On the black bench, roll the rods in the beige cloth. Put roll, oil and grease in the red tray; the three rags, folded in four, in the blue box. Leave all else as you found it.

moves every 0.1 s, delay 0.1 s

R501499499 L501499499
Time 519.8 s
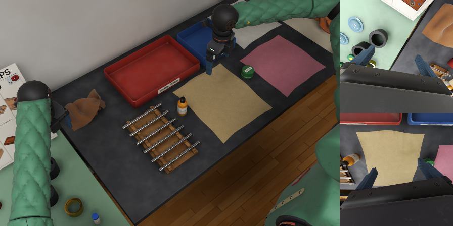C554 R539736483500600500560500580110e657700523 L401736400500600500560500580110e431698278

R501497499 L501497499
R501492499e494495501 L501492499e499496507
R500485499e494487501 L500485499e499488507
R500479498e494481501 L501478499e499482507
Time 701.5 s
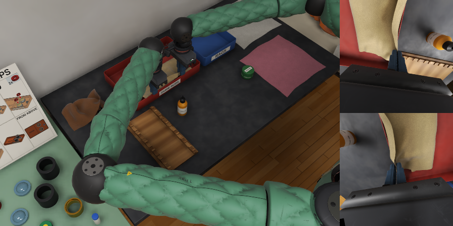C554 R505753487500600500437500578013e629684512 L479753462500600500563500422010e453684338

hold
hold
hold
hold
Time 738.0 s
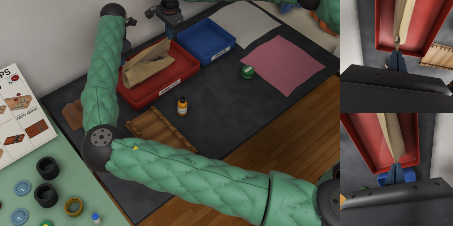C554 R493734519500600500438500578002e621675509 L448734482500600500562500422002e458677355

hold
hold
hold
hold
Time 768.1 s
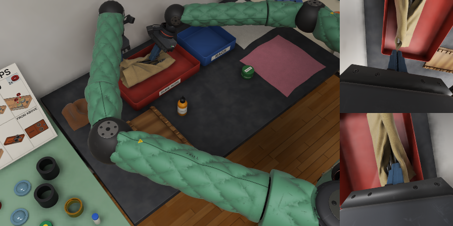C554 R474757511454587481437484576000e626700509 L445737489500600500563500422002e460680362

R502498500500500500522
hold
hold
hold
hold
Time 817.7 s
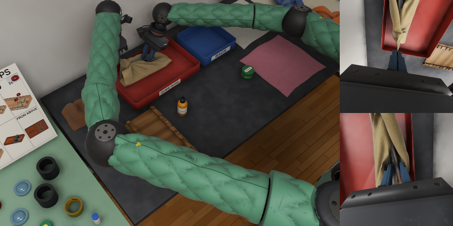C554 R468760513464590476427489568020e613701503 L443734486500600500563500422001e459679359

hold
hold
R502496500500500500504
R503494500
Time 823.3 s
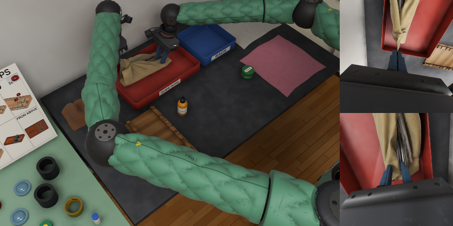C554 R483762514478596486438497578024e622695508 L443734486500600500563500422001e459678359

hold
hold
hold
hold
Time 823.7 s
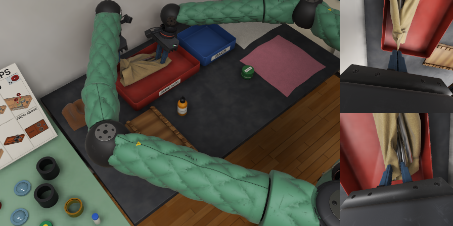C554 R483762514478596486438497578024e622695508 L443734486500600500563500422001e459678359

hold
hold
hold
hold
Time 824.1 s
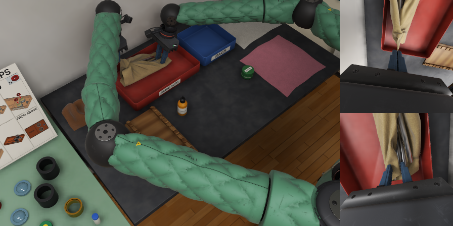C554 R483762514478596486438497578024e622695508 L443734486500600500563500422001e459678359

hold
R502499499500500500497
R502499498
R503498498
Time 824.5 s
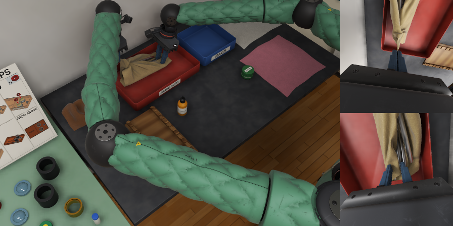C554 R483762514478596486438497578024e622695508 L443734486500600500563500422001e459678359

R503498498
R503498498500500501497
hold
R502499499500500500497
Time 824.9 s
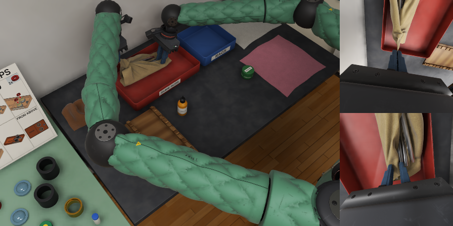C554 R484762513477596486438496578018e623695509 L443734486500600500563500422001e459678359

R503499498
R503498498500500500497
R503498498
R502499498500500500497
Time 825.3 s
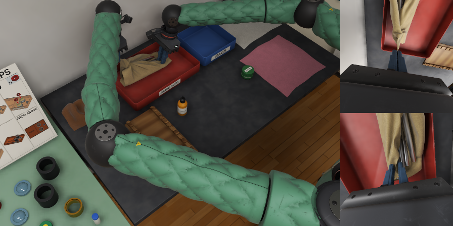C554 R484762512477596486437496578012e624695509 L443734486500600500563500422001e459678359

R502499498
R502498498500500500497
hold
hold
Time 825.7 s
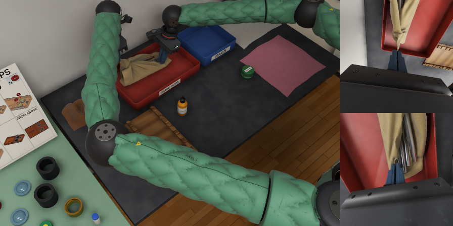C554 R484762512477596486437497578002e624695509 L443734486500600500563500422001e459678359

hold
R502498500500500500497
hold
hold
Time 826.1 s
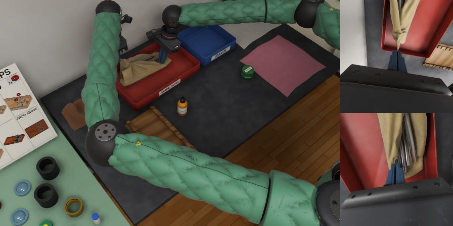C554 R484762512478596486437497578002e624695509 L443734486500600500563500422001e459678359

R501499499500500500506
hold
hold
hold
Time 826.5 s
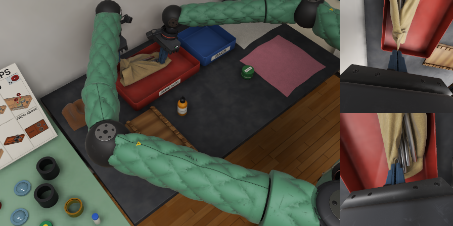C554 R484762512478596486437497578002e624695509 L443734486500600500563500422001e459678359

hold
hold
R501499499500500500490
hold
hold
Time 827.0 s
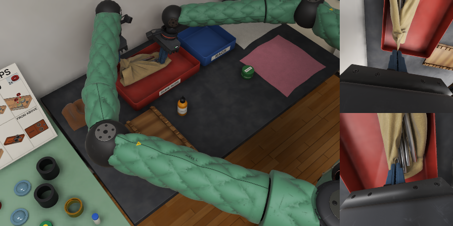C554 R484762512478597486437497578002e624695509 L443734486500600500563500422001e459678359

hold
hold
hold
hold
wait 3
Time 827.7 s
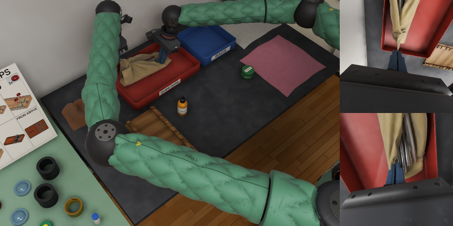C554 R484762512478597486437497578002e623695509 L443734486500600500563500422001e459678359

R502498499 L502497499
R503497498
R504495497499500500500 L503497497
R505493496498500499500 L504497496
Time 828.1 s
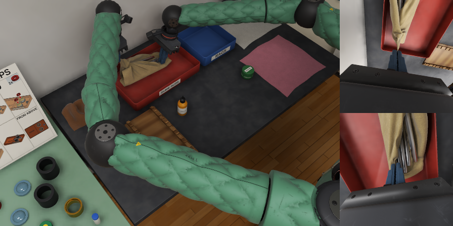C554 R485762511478597486437497578002e624695509 L443734486500600500563500422001e459678359

R506492494 L505497495
R506493493499500499500 L506498495
R507495492 L506498495
R508498492e495503498 L505498496
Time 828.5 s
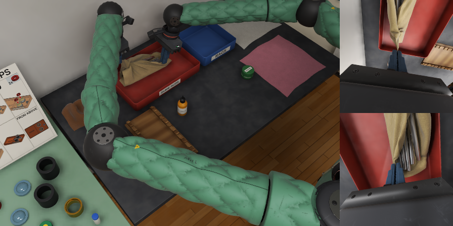C554 R487759508479597484437499578002e626694510 L445734484500600500563500422001e458679356

R508500493e496504498 L505498496
R508500493e497505498 L506498496
R507502493 L505498497
R507503492 L505498497
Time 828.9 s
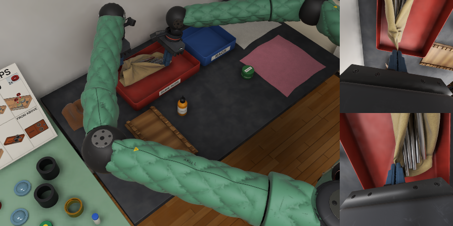C554 R490760506479597484437499578002e628693511 L447735482500600500563500422001e458679355

R507504492 L505498496
R507503493 L505499496
R507503493 L505499496
R507502493 L506498495
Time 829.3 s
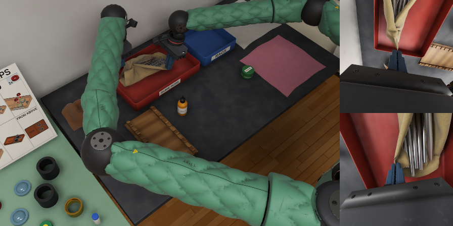C554 R492762502479597484437499578002e630695512 L448735481500600500563500422001e457679354

R507502493 L507498494
R508501492 L507498494
R508500492 L507499494
R508500492 L508499493
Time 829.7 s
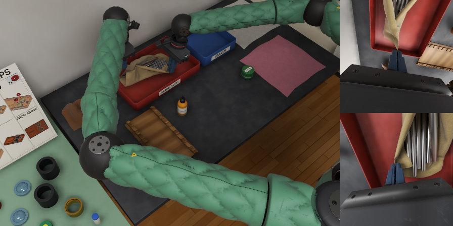C554 R494763499479596484438499578002e632696513 L450735479500600500563500422001e456680351

R508500492 L508498492
R508500492e497502499 L508498492
R508499492 L508498492e501503504
R507498492 L508498493e501501503
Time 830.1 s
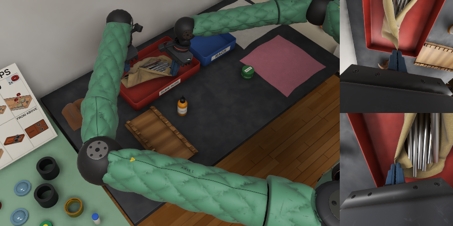C554 R497764495479597484438499578002e635695514 L454736475500600500563500422001e455680347

R507499492 L509498493
R508501492 L508500492
R507497493 L507498493
R506498493 L507498494
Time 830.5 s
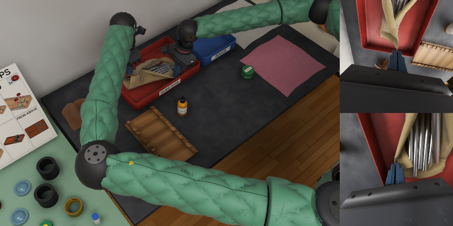C554 R500764492479596484438499578002e637695515 L457736472500600500563500422001e455680344

R505499496 L505498496
R504499498 L504498497
hold
hold
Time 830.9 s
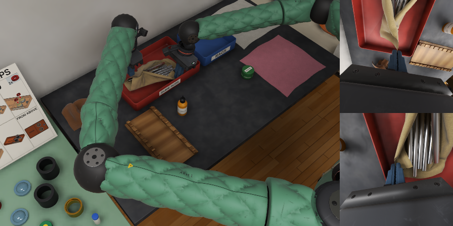C554 R501764491479596484437500578002e638695515 L458736471500600500563500422001e454680343

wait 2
R501497499501500501500 L501498500
R501496500502500502500 L500497501
R500494502504500503500 L499497502
R500492503505500504500 L499497503
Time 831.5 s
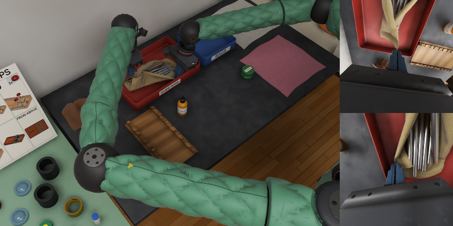C554 R501764491478596485437497578002e638695515 L457736471500600500563500422001e454680344

R499490504507500506500 L498497503
R498490505509500507500 L496497504
R497490507510500508500 L495497505
R495490507511500509500 L495497506
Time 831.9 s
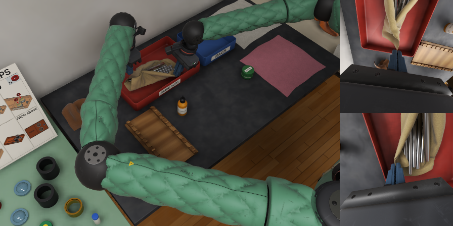C554 R500760493470595495438485577002e641692516 L456736473500600500563500422001e455680345

R495491508510500508500 L495497506
R494493509510500508500 L495497507
R494495510509500508500 L495497507
R495496509508500506500e497500499 L495497506
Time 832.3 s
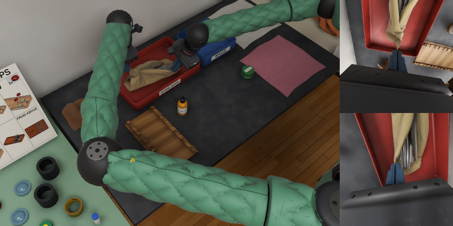C554 R497757497459591510441465573002e643691517 L453736476500600500563500422001e456680348

R495496509507500506500 L495497506
R494496508506500505500 L495497505
R495498508505500504500 L496497505
R496497507504500504500 L497497505
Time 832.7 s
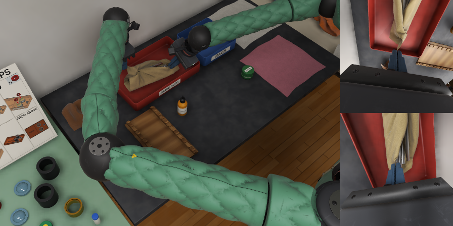C554 R494756501451585519445453569002e644690517 L450735479500600500563500422001e456680351

R498498505503500503500 L498497503
R500498503502500502500 L500497502
hold
R501498500
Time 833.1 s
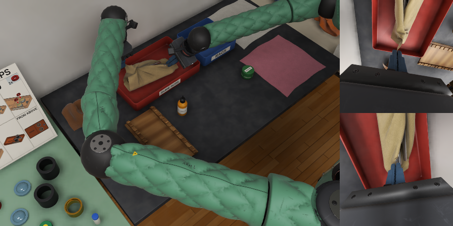C554 R492756503448582523447447566002e644691517 L448735480500600500563500422001e457680353

hold
hold
R501497500501500501500 L501498500
R500496501
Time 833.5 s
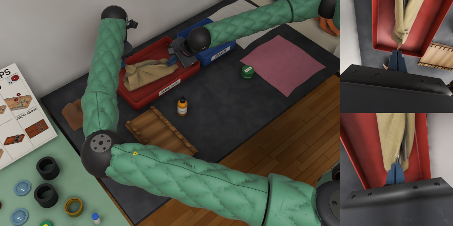C554 R492756503448582523447447566002e644691517 L448735480500600500563500422001e457680353

R500494502502500501500 L500498501e504501513
R499492503503500502500 L499497502e504499512
R497491505503500503500e494502498 L499497503e504502514
R496491506503500503500 L498498504
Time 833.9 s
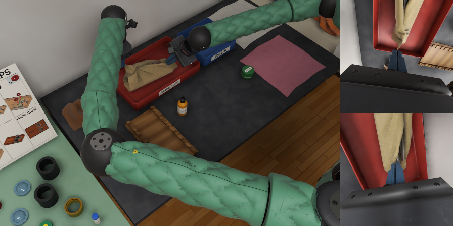C554 R491754505446580526448444564002e644690517 L448736481500600500563500422001e457680354

R495490507503500503500 L497496505
R496496507503500502500 L497500504
R494496509503500502500 L497498505
R494496509502500502500 L497498505
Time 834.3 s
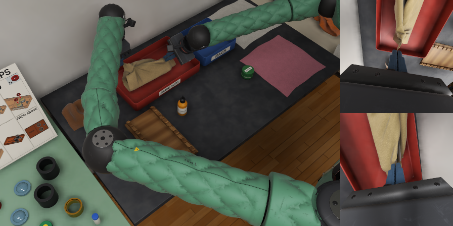C554 R489752508443577529450440562002e643689517 L446735483500600500563500422001e458679356

R495497508502500502500 L497498505
R495498508502501502500 L497498505
R495499508 L497498505
R494498508502500501500 L497498505
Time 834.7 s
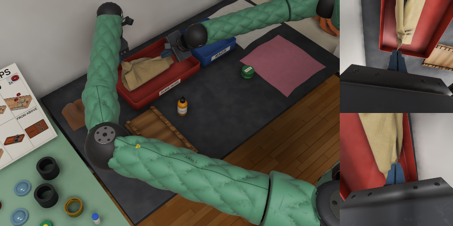C554 R486751512441575531452437561002e642690516 L444736485500600500563500422001e459680358

R494498508502500502500 L497498504
R494499508 L497498504
R495499508501500501500 L498498505
R495499508502500501500 L498498505
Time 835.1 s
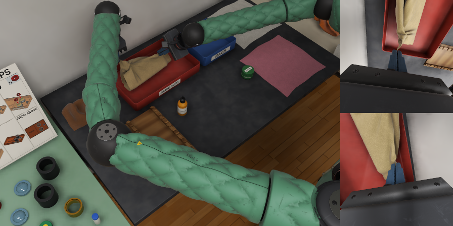C554 R482752515440573533453435560002e640691516 L442736487500600500563500422001e460680361

R496499507e489502496 L498498504
R496499506501500501500 L498498503
R498498505 L499498502
R500499503 L500498502
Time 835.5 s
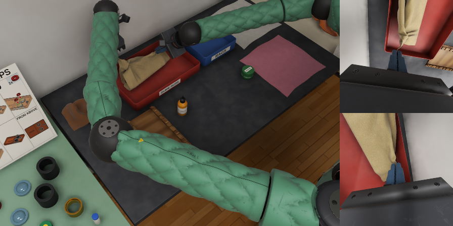C554 R480752519439572534454433558002e638691515 L441736489500600500563500422001e461680363

hold
hold
hold
hold
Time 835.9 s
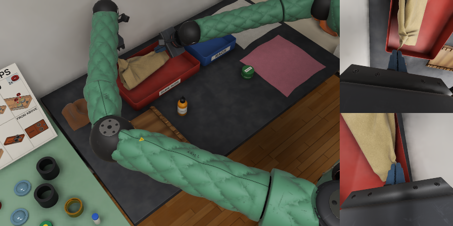C554 R479752519439572534454433558002e638691515 L440736490500600500563500422001e461680364

R500499500 L501498500
R500499501 L501499500
R499499502 L501501500
R498499504 L500503501
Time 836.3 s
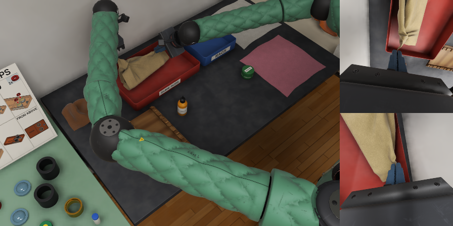C554 R479752520439572534454433558002e637691515 L440737490500600500563500422001e461680364

R497499505 L499505501
R497500505 L499506501
R498501504 L499505501
R499501503499500500500 L500505500
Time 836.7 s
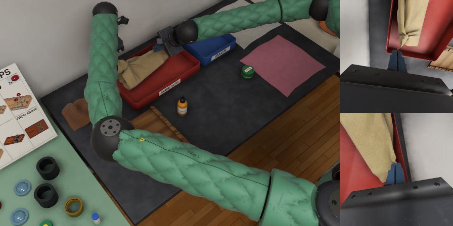C554 R477753522439572534454433558002e636691514 L439740491500600500563500422001e461682364

R500501503499500499500 L500506499
R500502502499500499500 L500506498e505504513
R501503500498500499500 L501506498e505504513
R502503499497500498500 L501506498
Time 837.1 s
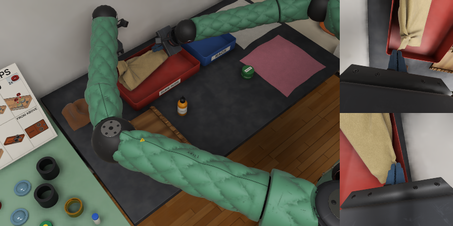C554 R476754523440573533453435559002e635692514 L439743491500600500563500422001e461683365

R503503498496500496500 L502506498
R505504496494500495500 L503506497
R506502494492500494500e487501495 L503505497
R507502493492500493500e488500495 L503505496
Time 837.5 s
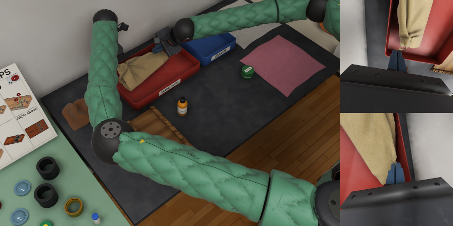C554 R477757522444578528450441564002e634692514 L439747490500600500563500422001e461684364

R507501493492500494500e487504495 L503504496
R506502493493500494500e490505495 L503504497
R505500494495499496500 L503500499
R504499496497499498500 L502500498
